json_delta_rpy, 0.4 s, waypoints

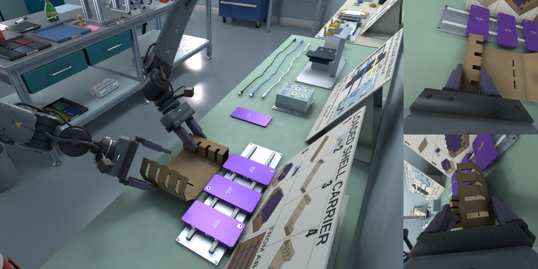R 353 -115 72, 71 50 -50, -1 -70 -71, 91. L 355 59 39, 71 -2 -70, 0 -100 3, 39. Base. Camera 732 -474 586, -44 65 -62, 84 54 -3

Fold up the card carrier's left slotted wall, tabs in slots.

{"right": {"position": {"x": -0.3, "y": 13.2, "z": 7.0}, "rotation": {"roll": 4.6, "pitch": -0.3, "yaw": 0.0}, "grip": 0.89}, "left": {"position": {"x": -0.2, "y": -1.5, "z": -1.2}, "rotation": {"roll": 1.7, "pitch": -0.1, "yaw": 0.0}, "grip": 0.36}, "base": {"forward": -0.1, "left": -0.1, "turn_left": 0.0}}
